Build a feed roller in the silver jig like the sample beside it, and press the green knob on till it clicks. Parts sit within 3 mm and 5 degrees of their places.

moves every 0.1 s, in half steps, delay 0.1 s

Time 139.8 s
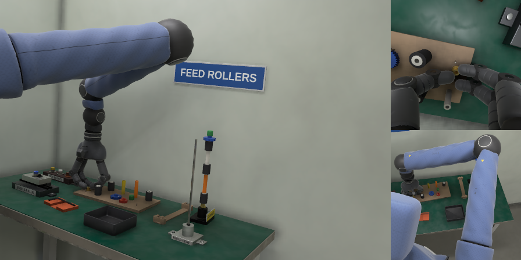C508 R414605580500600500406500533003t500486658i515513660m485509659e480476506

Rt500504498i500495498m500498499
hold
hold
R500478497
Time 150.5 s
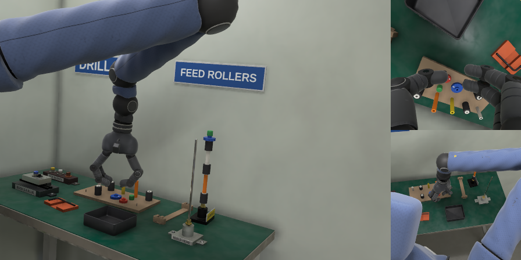C508 R440589547494600503400494500026t500475658i515524661m485523660e499459461

R435500589497488494500e450498618
R439508585499488493500e446500611
R444516578499488493500
R456524556499492496500
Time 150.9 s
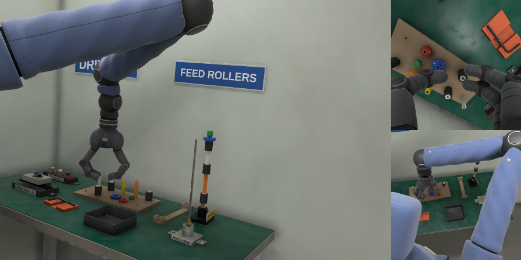C508 R427591565499600500400499491026t500475658i515524661m485523660e487459487

R476528530
R491520511501498499500
hold
R499500499
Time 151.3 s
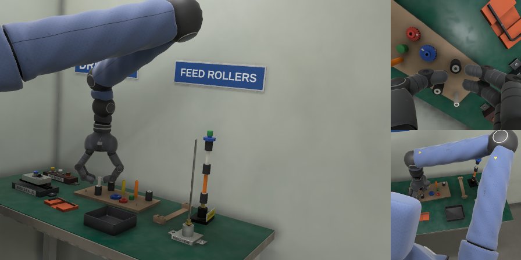C508 R424596570500600500401500489026t500475658i515524661m485523660e484462493

hold
hold
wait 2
R500498500
hold
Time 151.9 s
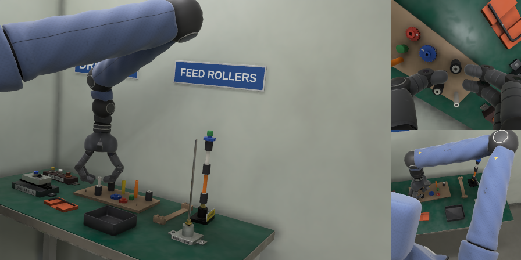C508 R424596569500600500401500489026t500475658i515524661m485523660e485462493

hold
hold
R499514501500502500500
R499528501t500501500i500499499
R500532500t500503499i500497498m500498499
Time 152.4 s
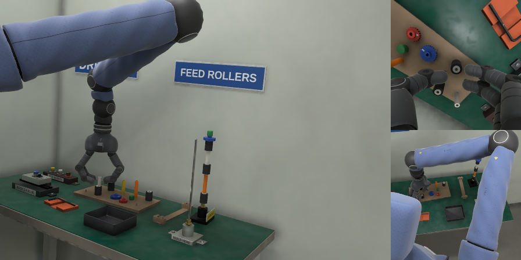C508 R425598569500600500401500490026t500475658i515524661m485523660e485465494

R499524501t500501500i500499499m500500501
R497514500t500502500i500499500m500499500
Rt500502499i500498500m500498499
hold
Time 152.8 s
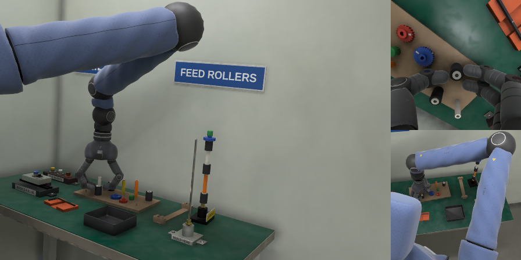C508 R425603570500600500401500490024t500476658i515522659m485523660e486468495

Rt500502500i500498500m500497500
Rt500503501i500496501m500496501
Rt500503501
Rt500499500i500501500m500501500
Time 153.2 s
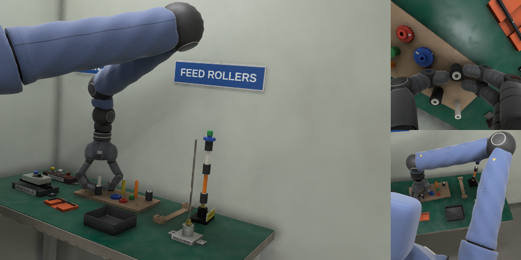C508 R425603569500600500401500490019t500479658i515520660m485520660e486468495

Rt500500499i500499498m500500499
Rt500501499
Rt500503499i500497499m500498499
hold
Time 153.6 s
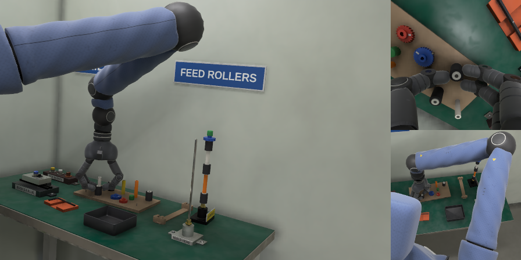C508 R425603569500600500401500490018t500479658i515520659m485519659e486468495

hold
R500476500i500497499e497482494
R504454496m500499500e498466483
R521440481
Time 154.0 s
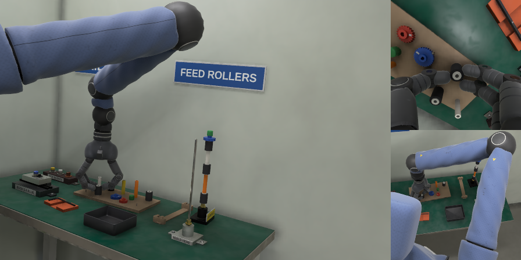C508 R425599569500600500401500490016t500480658i515520660m485517659e485463493

R539436465
R555434453
R561436448
R562438447e521458413
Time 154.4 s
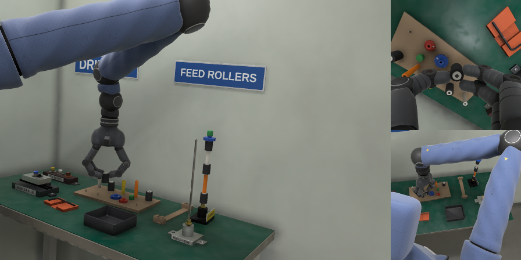C508 R433588563500600501401500490016t500480658i515520660m485517659e489456481

R562440447e516456413
R564442448
R565440447
R564440445
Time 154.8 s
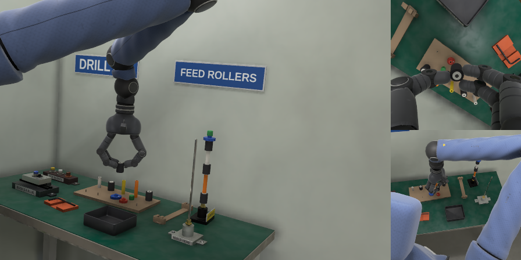C508 R447574551500600501401500490016t500480658i515520660m485517659e494447461

R564440448e503468417
R564442448e499466418
R564440448
R564440448
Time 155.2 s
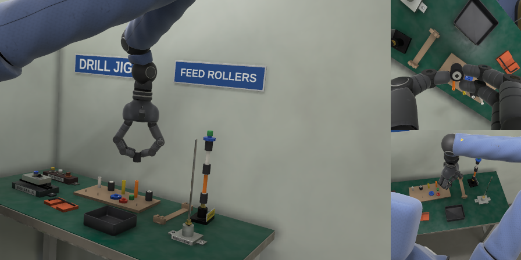C508 R462562538499600501401500490016t500480658i515520660m485517659e495440440

R564440448
R564440448e488476427
R562440447e484474428
R562440447
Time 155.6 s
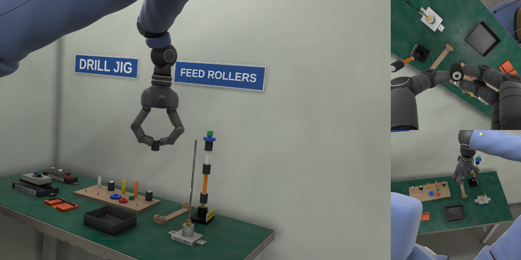C508 R478547525499600501401499490016t500480658i515520660m485517659e493433417

R564440448e481476437
R564442448497500497500e462452446
R562444447e460454450
R558452451e475476455
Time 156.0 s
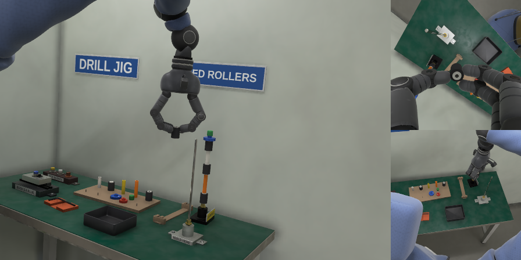C508 R491536514499600500401499490016t500480658i515520660m485517659e488427407

R553470457e489494461
R535496471
R519512485
R506512495
